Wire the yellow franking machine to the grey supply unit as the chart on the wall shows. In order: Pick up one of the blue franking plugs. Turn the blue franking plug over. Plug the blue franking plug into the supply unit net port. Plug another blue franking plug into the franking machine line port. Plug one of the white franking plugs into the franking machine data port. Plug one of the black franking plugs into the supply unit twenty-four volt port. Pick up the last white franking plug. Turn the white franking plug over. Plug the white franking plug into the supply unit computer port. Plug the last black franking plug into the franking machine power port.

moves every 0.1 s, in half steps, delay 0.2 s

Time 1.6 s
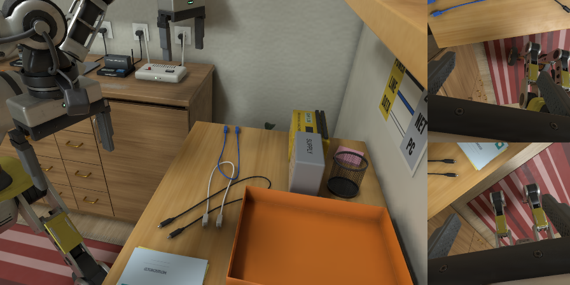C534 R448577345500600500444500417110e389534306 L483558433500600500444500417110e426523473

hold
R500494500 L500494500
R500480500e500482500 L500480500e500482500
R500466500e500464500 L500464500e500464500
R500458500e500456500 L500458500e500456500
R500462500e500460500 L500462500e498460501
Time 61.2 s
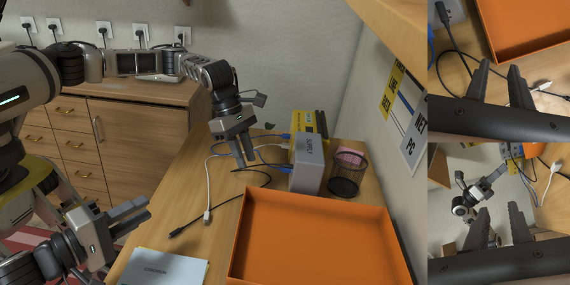C534 R472606353573500568500600500026e372608274 L521613395532589468428501430026e471576475

L443512459500566500500
L441514460501566502500
L444516463501564502500
L453534471500552500500e506512485
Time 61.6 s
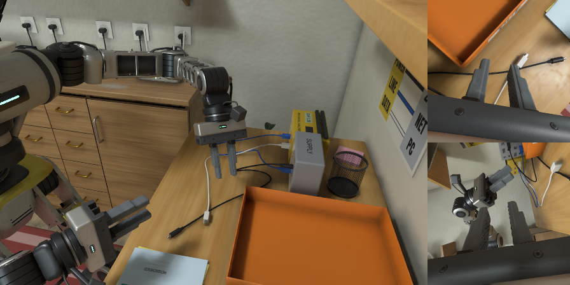C534 R472606353573500568500600500026e372608274 L508615386513589456404500473026e471578474

L465554480500538500500e503516487
L481556490500520500500
L495544497500506500500
L500524500
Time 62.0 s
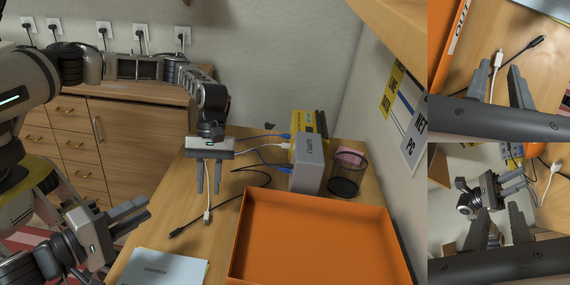C534 R472606353574500568500600500026e372608274 L499624380496589455400500509026e472581471

hold
hold
L500516497500500500500
L501530494
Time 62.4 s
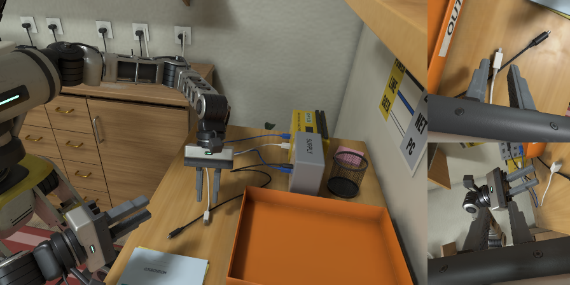C534 R472606353574500568500600500026e372608274 L499628380496589455400500509026e472583470

L499536493500502500500
L499534496
L499530498
L500524500
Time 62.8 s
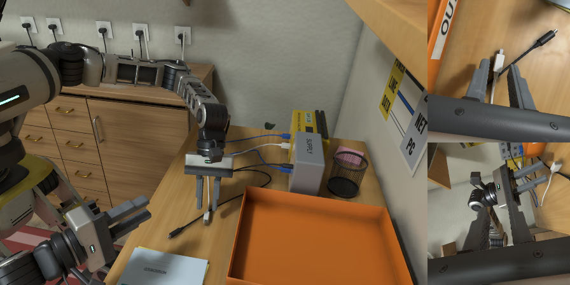C534 R472606353574500568500600500026e372608274 L499634378495589455401500510026e472586469

L500514500
hold
hold
L500500500500500500475
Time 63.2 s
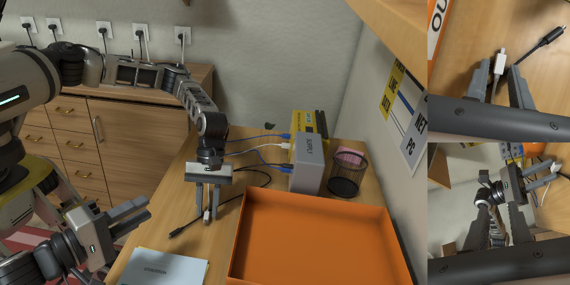C534 R472606353574500568500600500026e372608274 L499639378496589455401500510026e471588469

hold
hold
hold
hold
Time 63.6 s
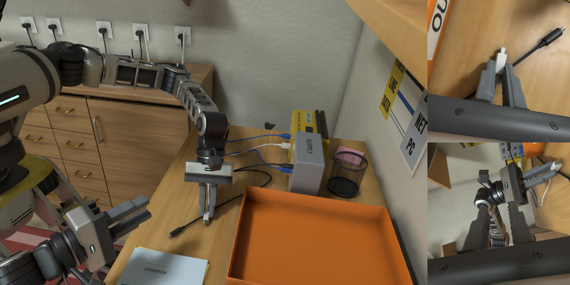C534 R472606353574500568500600500026e372608274 L499639378496589455401500510011e471588469

hold
L500480500
R503500503 L501458502
R514504514500494500500 L503438503500502500500
R530508530500486500500 L502428509500508500500
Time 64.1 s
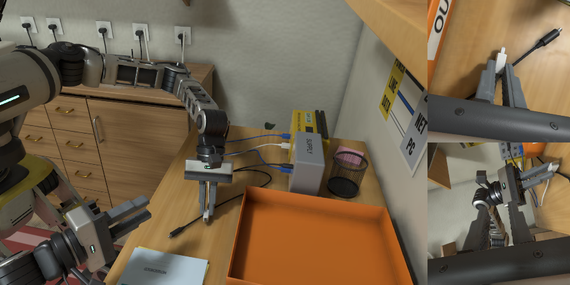C534 R472606353573500568500600500026e372608274 L499636378496589455401500510011e471587469

R548514549500476500500 L506426526500520500500
R559518563498470501500 L508432545500532503500
R567520572498468501500 L512446552500538503500
R569518575498468501500 L511460551500536500500
